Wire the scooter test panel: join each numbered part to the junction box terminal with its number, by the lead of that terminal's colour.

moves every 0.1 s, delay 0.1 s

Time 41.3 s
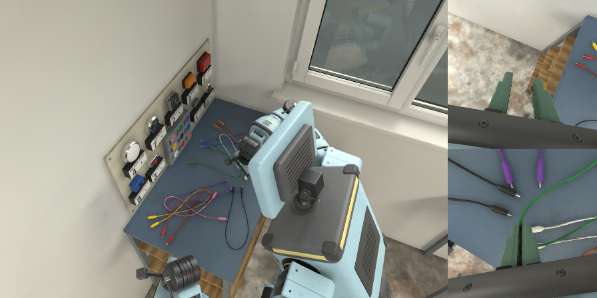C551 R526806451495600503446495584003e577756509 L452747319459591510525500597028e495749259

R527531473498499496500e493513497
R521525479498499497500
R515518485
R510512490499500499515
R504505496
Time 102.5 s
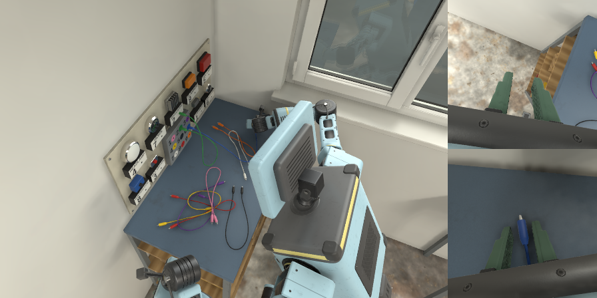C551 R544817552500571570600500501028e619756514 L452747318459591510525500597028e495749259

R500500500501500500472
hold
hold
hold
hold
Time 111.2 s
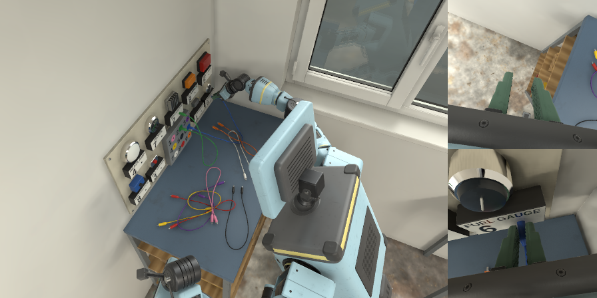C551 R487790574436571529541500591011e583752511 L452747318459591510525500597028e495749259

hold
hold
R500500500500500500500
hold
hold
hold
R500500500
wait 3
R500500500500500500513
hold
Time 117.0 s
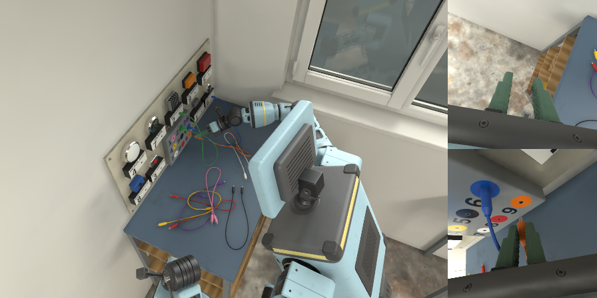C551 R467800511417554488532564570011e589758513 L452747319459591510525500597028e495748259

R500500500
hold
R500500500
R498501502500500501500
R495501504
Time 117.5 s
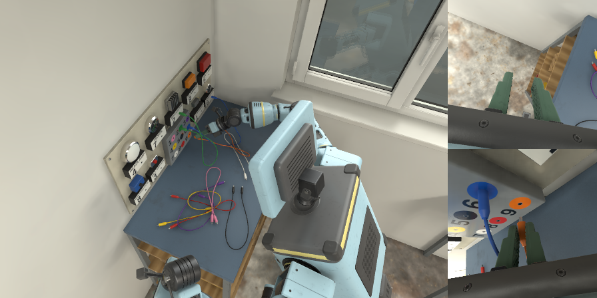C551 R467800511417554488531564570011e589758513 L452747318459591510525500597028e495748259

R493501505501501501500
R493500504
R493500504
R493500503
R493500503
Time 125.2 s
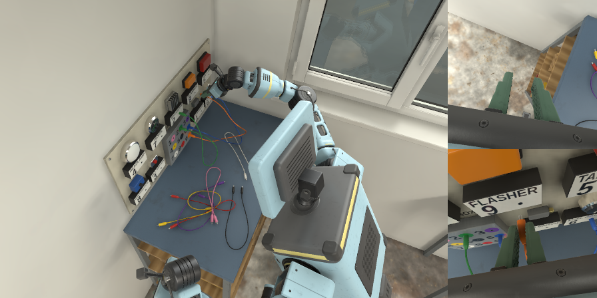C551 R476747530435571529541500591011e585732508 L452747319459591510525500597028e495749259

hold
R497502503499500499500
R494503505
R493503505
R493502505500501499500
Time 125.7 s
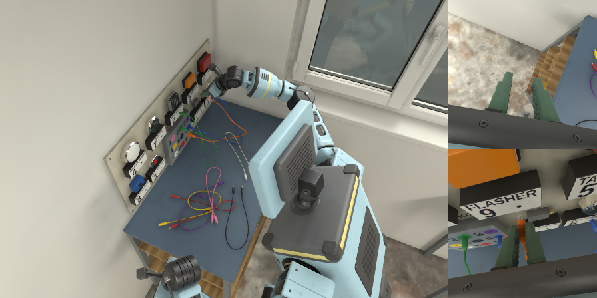C551 R474748532436572528540500591011e583732507 L452747319459591510525500597028e495749259

R493501504
R492500503500500500500
R492499503
R493500504
R490500505
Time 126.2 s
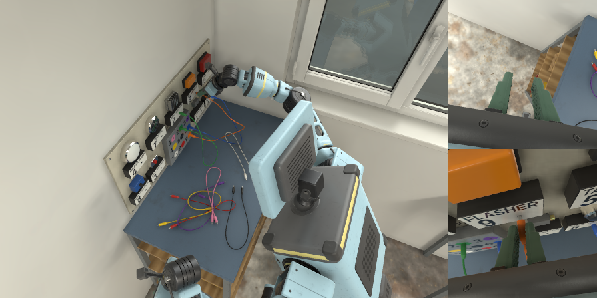C551 R471748534437572528541500591011e578731505 L453747318459590510525500597028e495749259

R489501505
R491501505
hold
hold
hold
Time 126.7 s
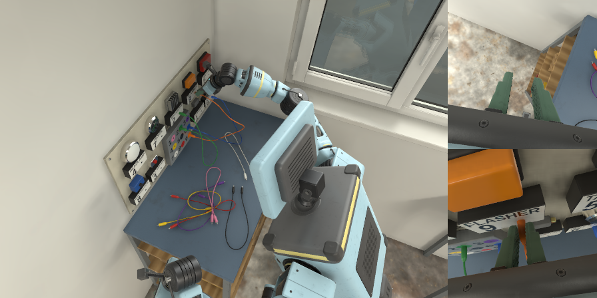C551 R470748534438573527541500591011e575731504 L453747318459590510525500597028e495749259

hold
R497501502
R501502500
R502502499
hold
hold
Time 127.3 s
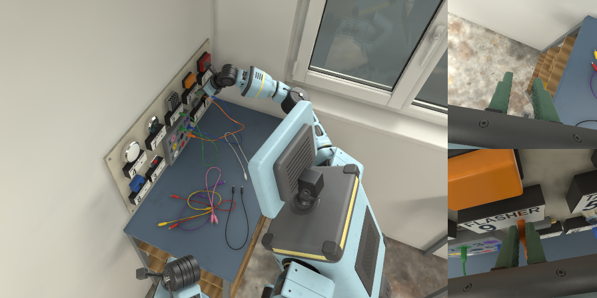C551 R470748534436572528541500591011e577732505 L452747319459591510525500597028e495749259

R500500500500500500500
hold
hold
hold
R501500500500500500513
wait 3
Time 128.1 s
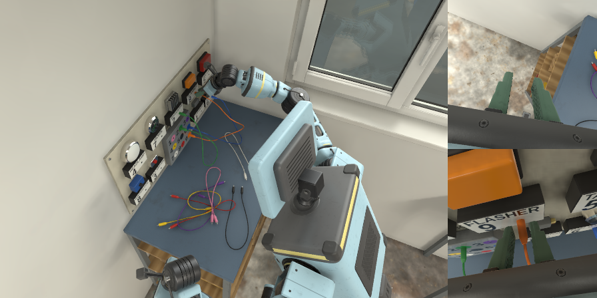C551 R470748534436571528541500591024e577732505 L452747318459591510525500597028e495749259

R500499499500500500504
R506493495500497499500
R514487489499492498500
R518490474499484497500
R518499456499477495500
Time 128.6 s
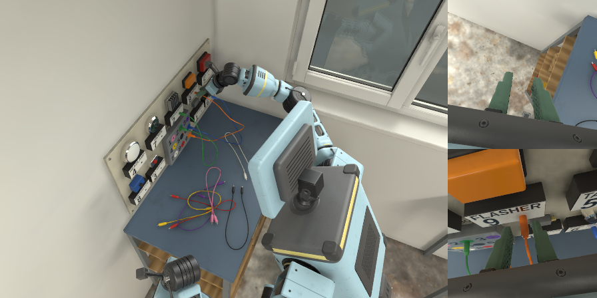C551 R475745528435573520529500596028e582732507 L452747318459590510525500597028e495749259

R516508444499472494500
R512514440499471493500e508506504
R510518440500471493500e503505502
R509520440501471493500e497503500
R508521441501472494500
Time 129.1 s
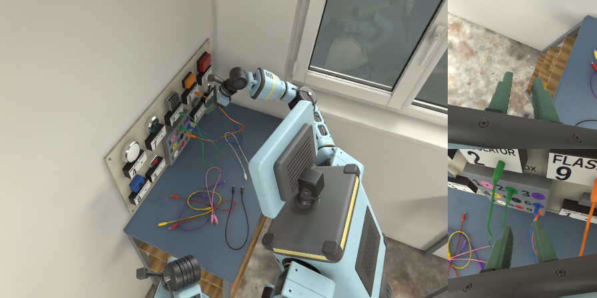C551 R481751500441580490482500598028e586734509 L452747318459591510525500597028e495749259

R507521440502472494500
R507522440503472494500
R507523440503472494497e481502494
R506523440503472495497e478502492
R506523441504472496500e474503490
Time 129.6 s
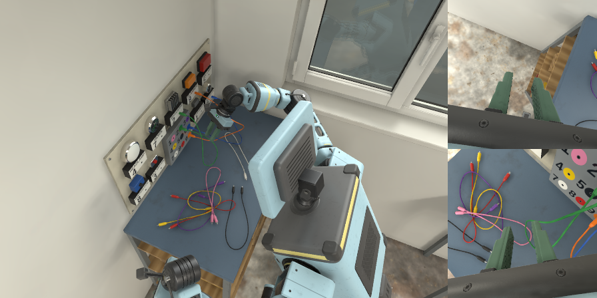C551 R486762468462586468435500576025e576736506 L452747319459590510525500597028e495749259

R507524442505473496500e471502487
R507524442505473496500
R507526442505472497500
R506526444505473498500
R506529444506473498500e465504475
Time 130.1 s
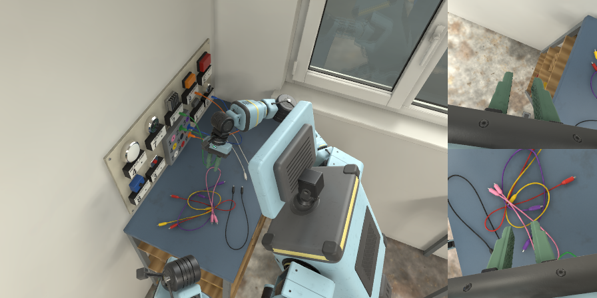C551 R489775437486591462406500534025e559739497 L452747318459591510525500597028e495749259

R506531445506473499500e463504470
R507533447506473500500e465508469
R507537452506475500500e468512469
R506541460505478500500e473515471
R504542471504481501500
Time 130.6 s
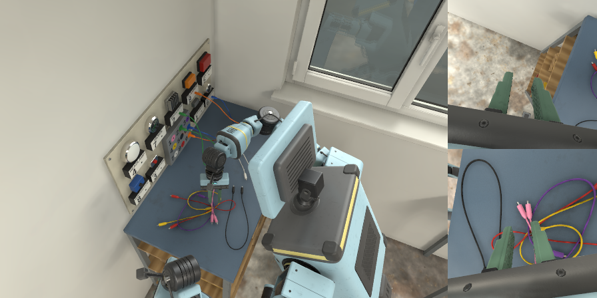C551 R493794409505595471401500485025e541744481 L452747318459591510525500597028e495749259

R503536483503486501500
R503528491502491501500
R502515496
R501506499
R500501500500500500500
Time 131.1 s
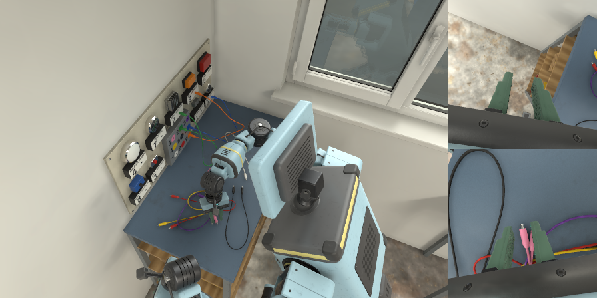C551 R495808402509597476406500467025e537751476 L452747319459591510525500597028e495749259

hold
R500500500500500500493
R501505501500499500500
R502511502
R501517502500499500500
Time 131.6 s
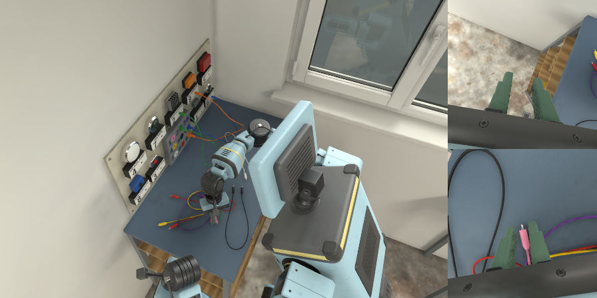C551 R495810402509597476406500466018e537752476 L452747318459590510525500597028e495749259

R501518501
R501515501e499505499
R500510501
R499505500
R500502500
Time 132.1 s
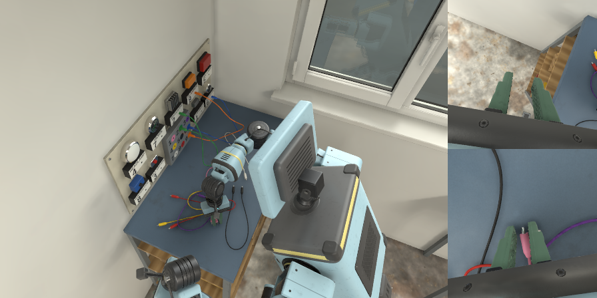C551 R495818403509597476406500465018e537755476 L452747318459590510525500597028e495749259

hold
R500500500500500500482
hold
hold
hold
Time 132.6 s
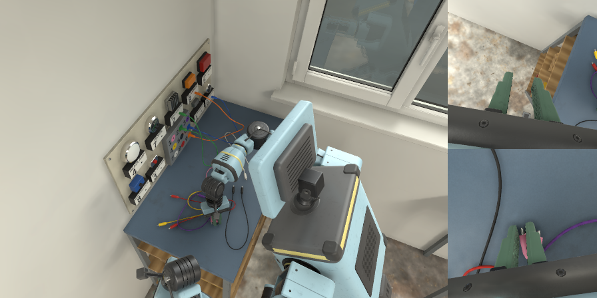C551 R495818402509597476406500465011e537755477 L452747318459591510525500597028e495749259

hold
hold
R504499501
R508499503
R510500504
R509501503500499500510
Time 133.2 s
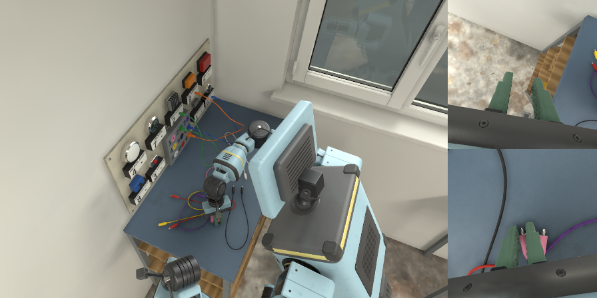C551 R498818403509597476406500465011e538755479 L452747319459591510525500597028e495749259

R506500502500499500507
R502500501
hold
hold
hold
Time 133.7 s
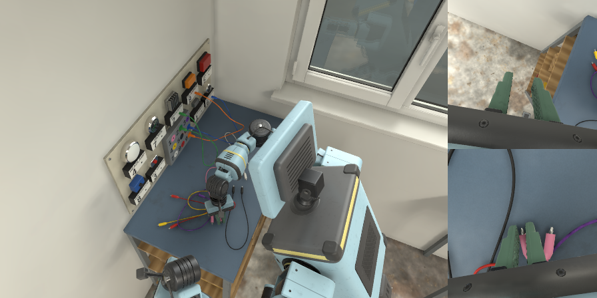C551 R500818404509597476407500464015e539755480 L452747318459591510525500597028e495749259

hold
hold
R500498500499500500504
R499490502496500499500
R498483506492500497500
R496482511485500494500
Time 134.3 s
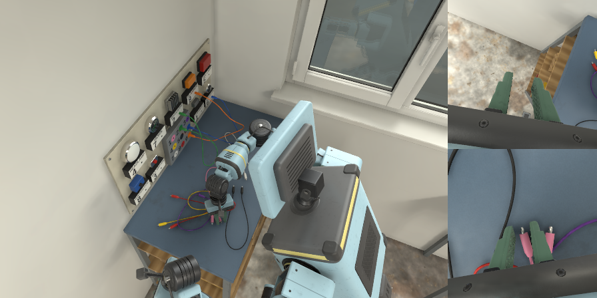C551 R499815404510595472407499464022e541755482 L452747318459591510525500597028e495749259

R495485514479500492500
R496490513480500492500
R497494509485500494500e509513509
R498497505492500497500
hold
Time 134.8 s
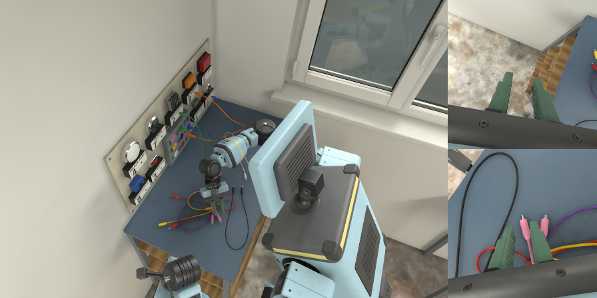C551 R497809410521581445406500465022e547763488 L452747319459591510525500597028e495749259

hold
hold
R501508496500497500506
R502515492499494500500
R502517493499495499500
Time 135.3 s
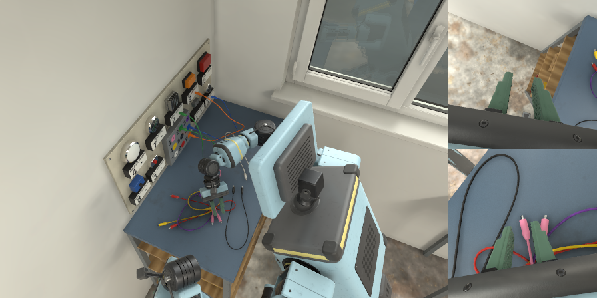C551 R498812409523580444408499460028e545766487 L452747318459590510525500597028e495749259

R501515497500497499500
R500510500
R500505500
R500502500
hold
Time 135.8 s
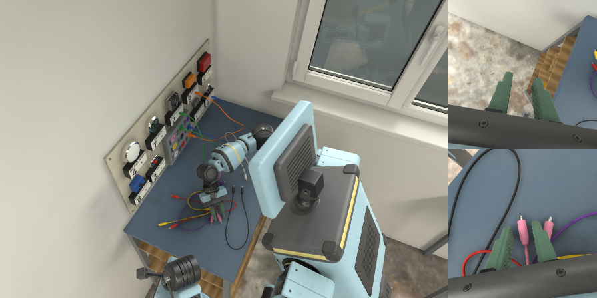C551 R498816408526579445409500458028e545768485 L452747319459591510525500597028e495749259

R500500500500500500472
hold
hold
hold
hold
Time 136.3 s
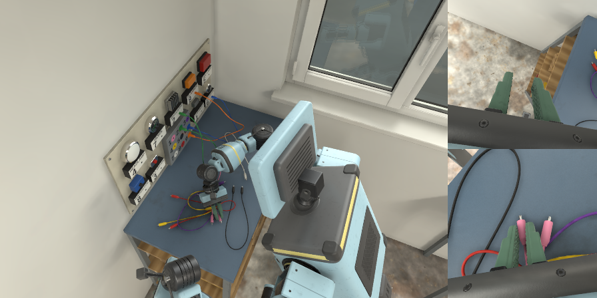C551 R498816408526579445409500458011e545768485 L452747318459591510525500597028e495749259

hold
R497489506500504500500
R493477514499510500500
R488468524499520500500e518482521
R484467532498528500500e526480527
R482469535497532500500e528483526
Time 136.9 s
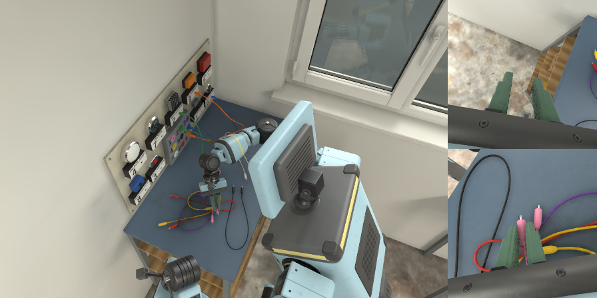C551 R493804418509579439401500485011e552762494 L452747318459590510525500597028e495749259

R481473535497533500500e528486523
R480474535498535500500e529484521
R482476534498534500500e528484518
R481476534498534501500e526484515
R481479533498534501500e522482511
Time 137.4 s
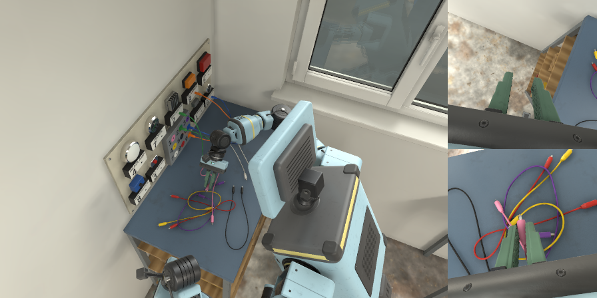C551 R482791436470576443411500547011e567753504 L452747318459590510525500597028e495749259

R481479534498535501500
R482479534498534502500
R482480533499534502500
R481479533499535501500
R480480533499535501500
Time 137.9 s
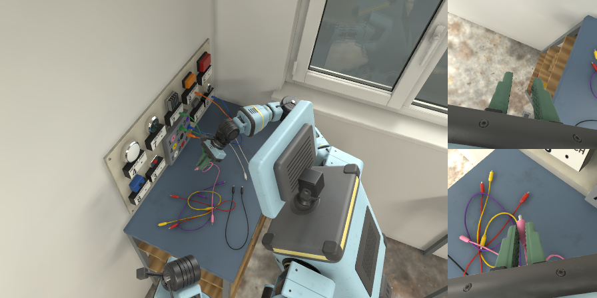C551 R472780455439574472458500591011e574744507 L452747319459591510525500597028e495749259

R480481533499535502500e494480493
R480482534499535502500e489480490
R479482534499534502500e484482487
R478486531500532502500
R478491527500528502500
